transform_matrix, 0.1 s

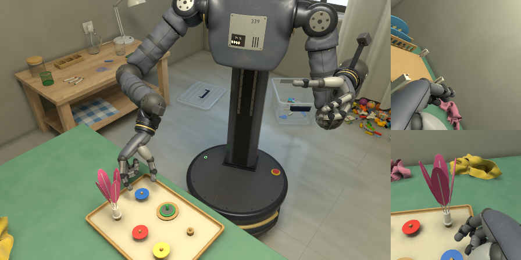R 655 -171 816, 45 46 -77, 71 -70 -1, 34, tips 15 13 124, 15 80 125, 7 44 74, -10 40 66, -21 39 60. L 532 217 1086, 55 -83 4, -83 -55 6, 96, tips 15 12 123, 21 -106 124, 4 -106 125, -13 -107 122, -28 -104 102. Camera 1173 157 1446, -76 -25 -61, -31 95 -1
right matrix: 0.539 0.715 0.445 0.655 0.546 -0.699 0.461 -0.171 0.641 -0.005 -0.767 0.816; gripper: 0.034; thumb: 0.015 0.013 0.124; index: 0.015 0.080 0.125; middle: 0.007 0.044 0.074; ring: -0.010 0.040 0.066; little: -0.021 0.039 0.060
left matrix: 0.024 -0.835 0.550 0.532 0.069 -0.548 -0.834 0.217 0.997 0.058 0.044 1.086; gripper: 0.096; thumb: 0.015 0.012 0.123; index: 0.021 -0.106 0.124; middle: 0.004 -0.106 0.125; ring: -0.013 -0.107 0.122; little: -0.028 -0.104 0.102

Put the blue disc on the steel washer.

right matrix: 0.539 0.715 0.446 0.659 0.546 -0.700 0.461 -0.172 0.641 -0.005 -0.767 0.812; gripper: 0.029; thumb: 0.015 0.018 0.124; index: 0.015 0.075 0.125; little: -0.021 0.039 0.059
left matrix: 0.024 -0.835 0.550 0.532 0.069 -0.547 -0.834 0.216 0.997 0.058 0.044 1.086
